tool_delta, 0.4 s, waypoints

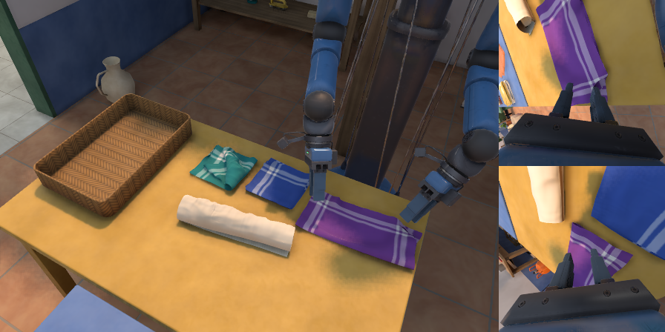R 188 742 613, 3 83 -56, -3 56 82, 34. L 412 744 547, -52 81 -28, 71 59 39, 34. Base. Camera 810, 1 72 69, 100 -2 0

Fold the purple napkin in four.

R499466513484492471505 L524487504486502530505 B500500500
